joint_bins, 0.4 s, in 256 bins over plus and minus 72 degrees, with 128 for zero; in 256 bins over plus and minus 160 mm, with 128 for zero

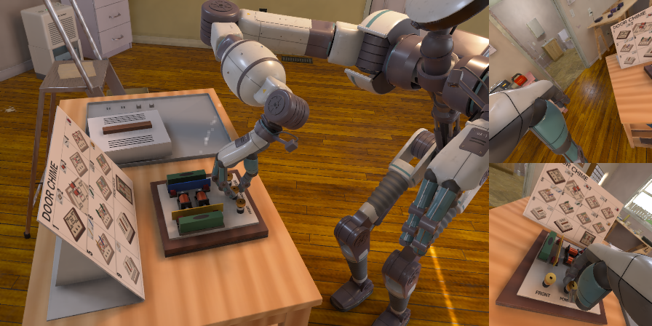R joints 133 49 -105 130 56 -96 116, 646 -178 62, 0 0 -100, 82 -57 0, 8, tips 11 43 151, 34 68 153, 8 76 155. L joints 129 70 -66 129 76 -94 61, 617 292 295, 0 0 -100, -100 -9 0, 119, tips 22 14 152, 30 -130 154, 6 -130 154. Torso joints 314. Base. Camera 1180 470 732, -54 -62 -57, -78 63 5

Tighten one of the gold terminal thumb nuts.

131 119 125 121 142 116 157 0 130 128 128 128 128 128 128 127 127 128 128 128 128 128 128 128 255 128 128 128 128 128 128 128 128 128 128 128 128 128
